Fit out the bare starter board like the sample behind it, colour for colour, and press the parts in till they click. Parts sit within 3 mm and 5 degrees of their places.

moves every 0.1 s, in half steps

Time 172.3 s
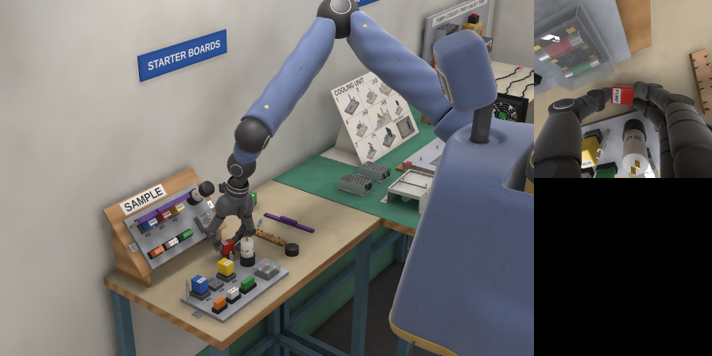C526 R467757663482598510588511545032t500472677i515526679m485527679e547609717

Rt500515494i500489496m500489496
Rt500529488i500478492m500478492
Rt500537481i500470487m500470488
Rt500535482
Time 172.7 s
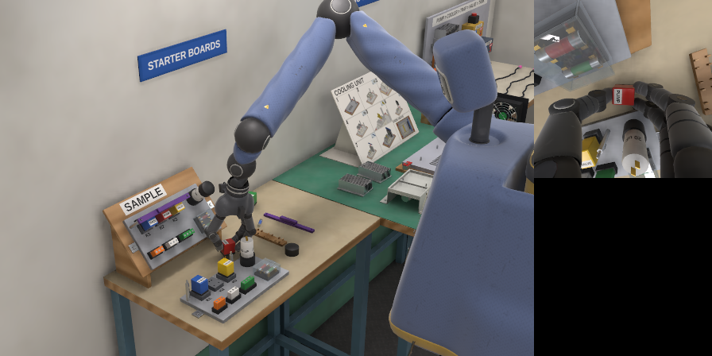C526 R467757663482598510588511545028t500475675i515525678m485526678e547609717

Rt500535483i500469487m500470488
hold
Rt500534484
hold
R500488496
R503472492
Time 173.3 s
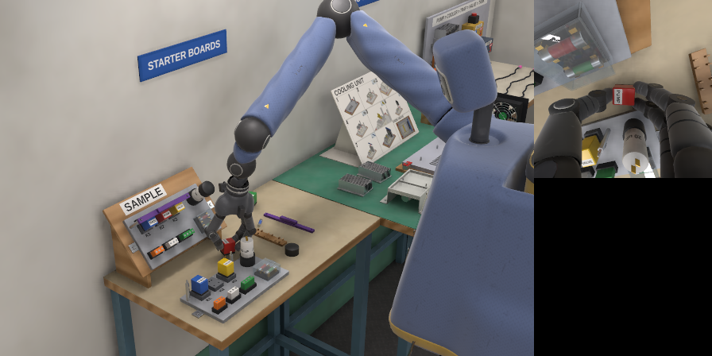C526 R467756663482598510588511545028t500475675i515526678m485527678e547609717

R504452490500492500500
R505438485501478497500
R502434480502458495500e527456486
R500440470503438492500e524456479
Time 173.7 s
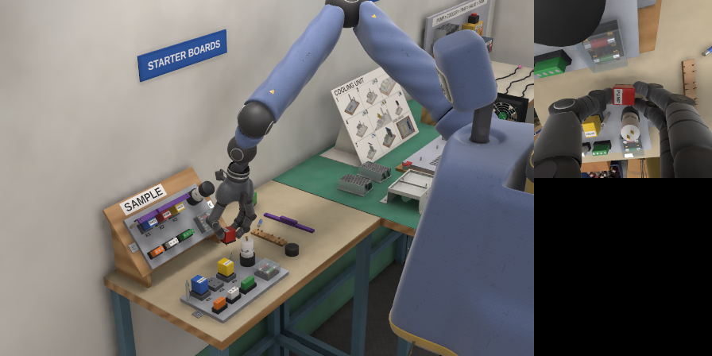C526 R468744660483598508577509563028t500475675i515526678m485527678e552602715

R496452460503422492500e516464476
R493464453503412492500e507472475
R488472446504406494500e498476470
R487478438503404497500e492482466
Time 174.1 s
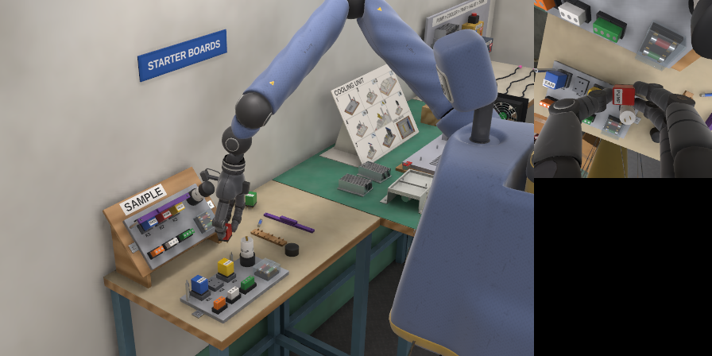C526 R466737650485599500524504597028t500475675i515526678m485527678e554594709

R486484432501406497500e489486463
R485488428500406500500e485490459
R481494425501408502500
R481500425500412504500
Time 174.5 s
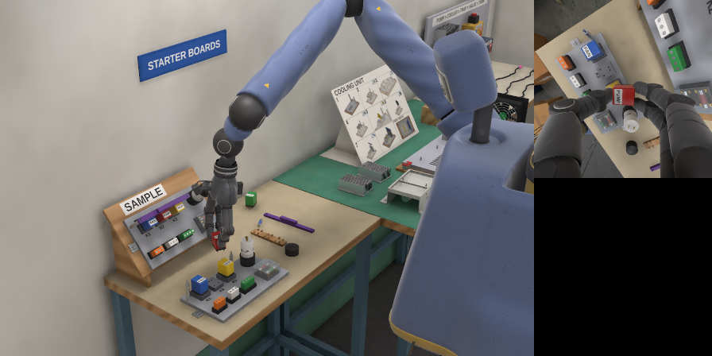C526 R463736635488599492459503591028t500475675i515526678m485526678e552591699

R483510429500424504500
R486520436498438505500
R491536452497456503500
R495552472499476503500
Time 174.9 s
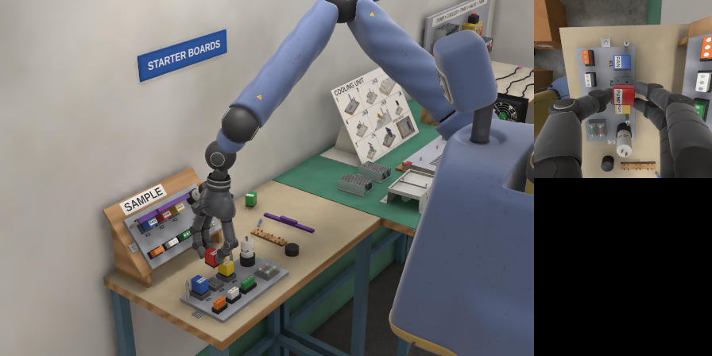C526 R460742623490599487427502568028t500475675i515526678m485526678e545593691

R496554486499490503500e467530490
R500542494e476524495
R501524497500498500500e484518503
R502510499500500500500e491512504
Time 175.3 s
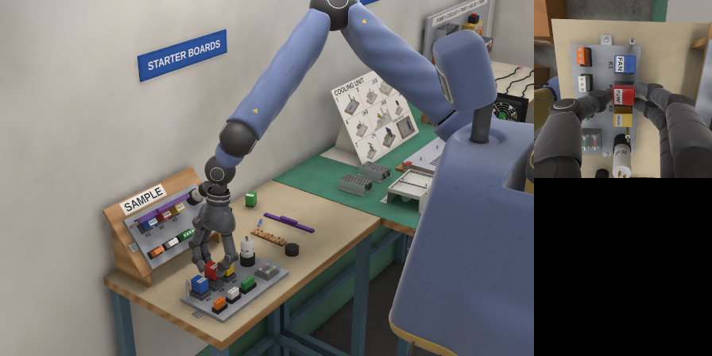C526 R460750622490599486424502565028t500475675i515526678m485527678e541597690

Re497506503
R501498497
hold
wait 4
R501500497498500496500
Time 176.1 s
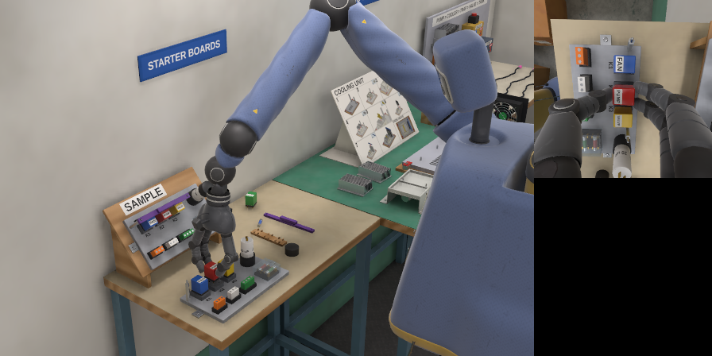C526 R460750622490598486425502566028t500475675i515526678m485527678e540597690

R501500497498500494500
R500500500495500493500t500533484m500469487
R500500500496500495500
R499502498498500496500
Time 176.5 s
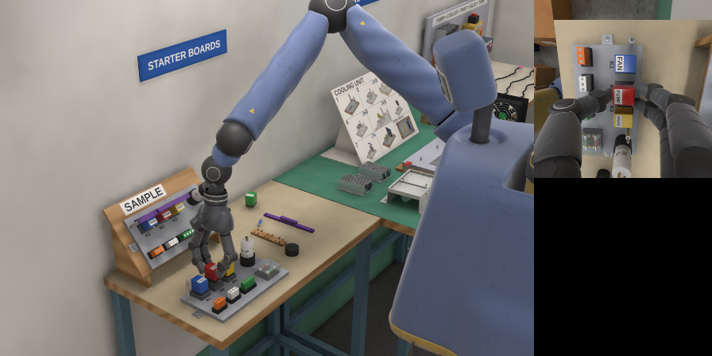C526 R460750623494598483425506566028t500475675i515525678m485526678e540599692

hold
R501502497
R502506499
R502508499
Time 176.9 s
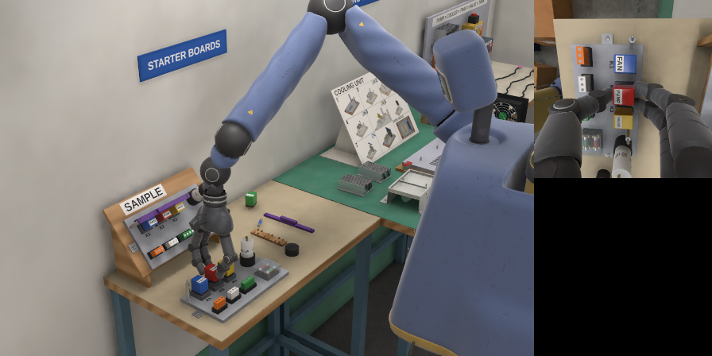C526 R460751622495598483425507566028t500475675i515525678m485526678e539600691

R501508497
hold
hold
hold
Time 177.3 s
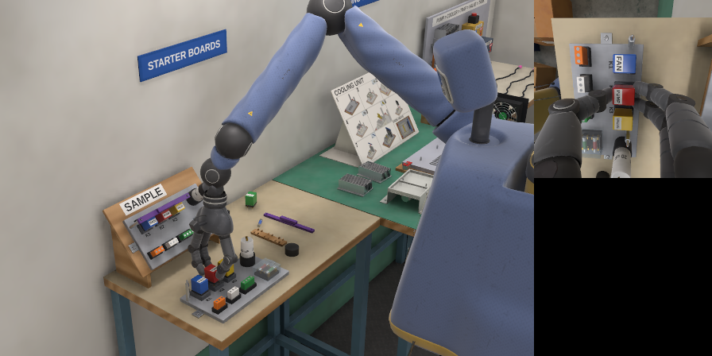C526 R460752622494598483425507566028t500475675i515525678m485526678e539601691

R503498497502502504500
R503494497503502507500
R503496497505500507500
R502498499
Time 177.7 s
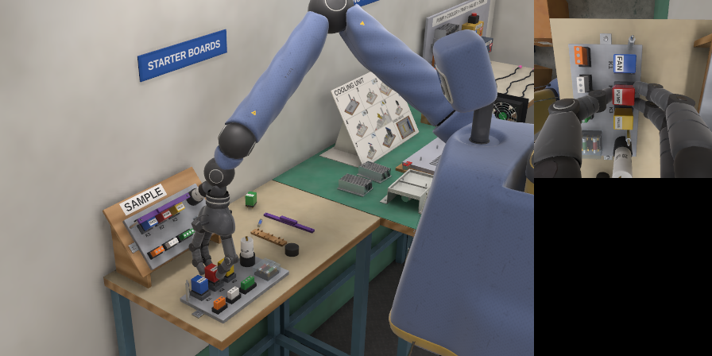C526 R460751622491598485425503566028t500475675i515525678m485526678e540599691

R499502498
R498504501
R500506500t500533485i500468486
hold
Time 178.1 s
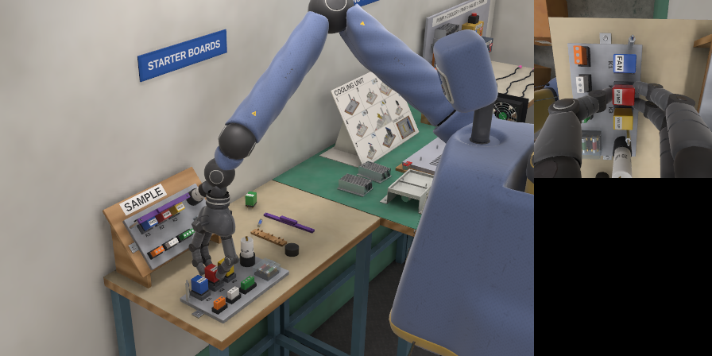C526 R460752622491598485425503566028t500475675i515525678m485526678e539599691

R499506498
R499506498
hold
hold
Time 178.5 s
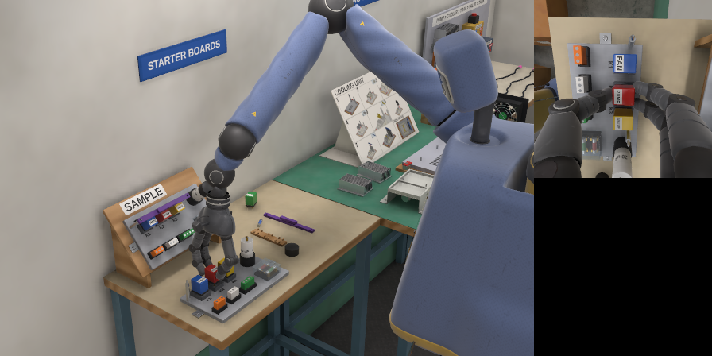C526 R460752622491598485425503566028t500475675i515525678m485526678e539599691

R499512498
R499518498
R500522500
R500528500t500535483i500470488m500471489
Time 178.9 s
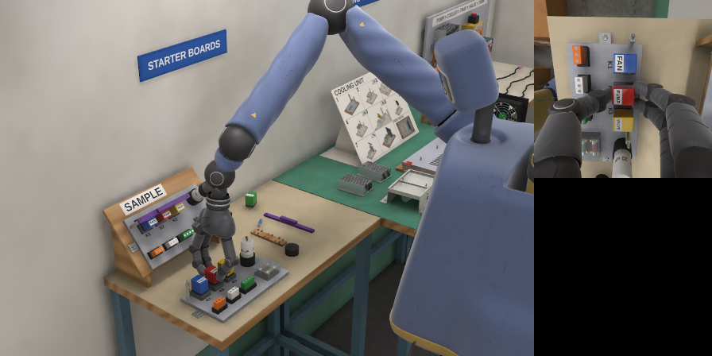C526 R460753622490598485425503566028t500475675i515525678m485526677e539600691

R500532500
R499534498
R501530497
hold
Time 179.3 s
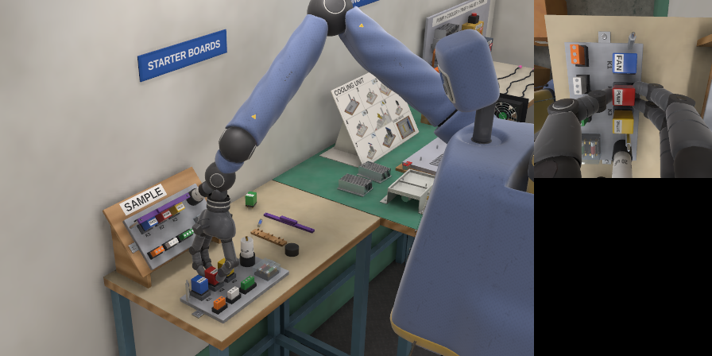C526 R460754622490598485425503566027t500476674i515525678m485526677e538601691

hold
R502516499
R502504499
R502498499
R501492497
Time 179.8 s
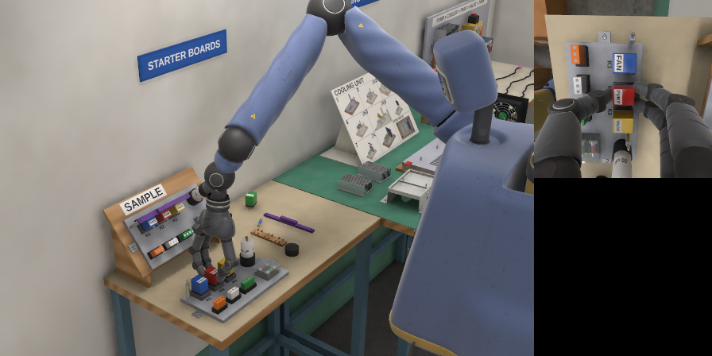C526 R460754622491598485425503566028t500475675i515525678m485526678e538601691

R501492497
R501492497
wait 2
R502496499t500518493i500484495m500484495
R502498499t500499500i500499500m500499500
R502500499t500498500i500501500m500501500
Rt500498500i500502500m500503500
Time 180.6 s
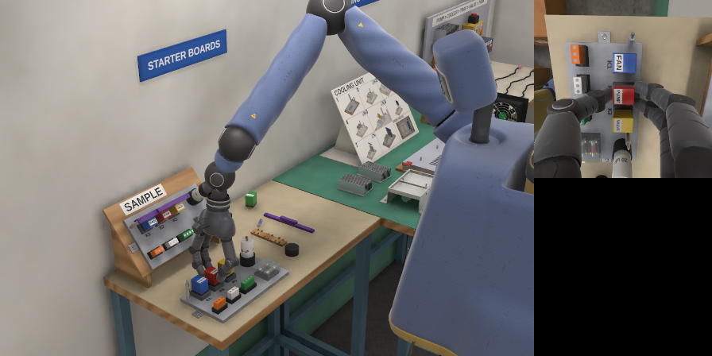C526 R460754623490598486425502566032t500473675i515527679m485528678e539600691

Rt500498500i500503500m500503500
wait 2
Rt500499500i500502499
Rt500498501
Rt500497501
Rt500497501i500501500
hold
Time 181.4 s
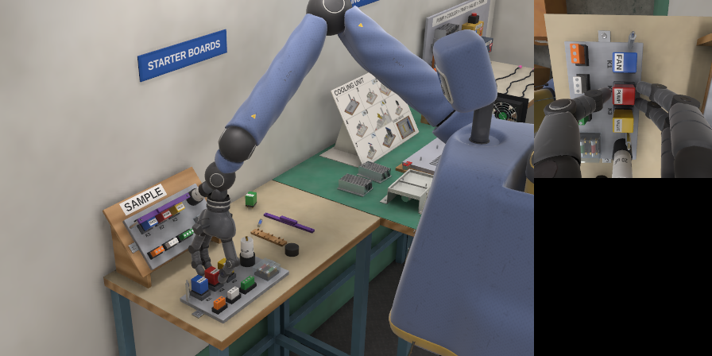C526 R460754623491599486425502566040t500468676i515531678m485531678e538600691

hold
R504482498
R508462503
R517440515500504500500
R530432531500508500500t500503500i500496500m500495499
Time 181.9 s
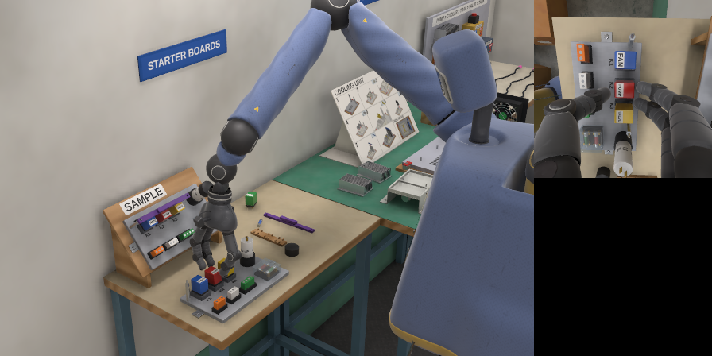C526 R462747624490599486426502567040t500468676i515531678m485531678e543596693

R547436554500520496500t500504500m500494499e564458543
R561448578501532491500i500495500e568464554
R565466596502544488500t500504500i500496500m500496500
R564480605503554488500t500504500i500496500m500497500
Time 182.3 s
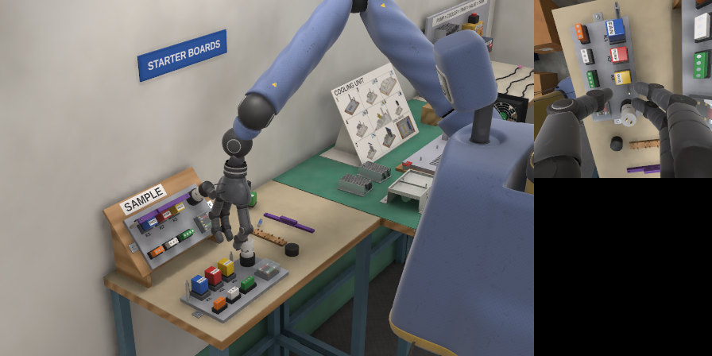C526 R473736639492599488441505581031t500472676i515526678m485525678e557588704

R561492609503560488500t500501500i500500501m500501500
R560498611505564487500t500507498i500494499m500495499e555500564
R560504611506566489500t500502500i500498500m500499500e552502556
R559506610506566489500t500506498i500494498m500495499e549504555
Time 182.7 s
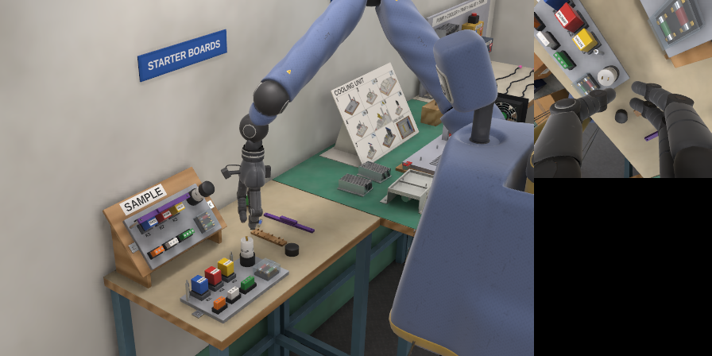C526 R485736663495600493483506598022t500478675i515522678m485522677e570588718

R560510611506566489500t500498502i500500501m500501501e549508555
R558512612509564490500t500504499i500495499m500496499
R560518611509562492500t500497502i500502501m500502501
R562522606510560493500t500498501
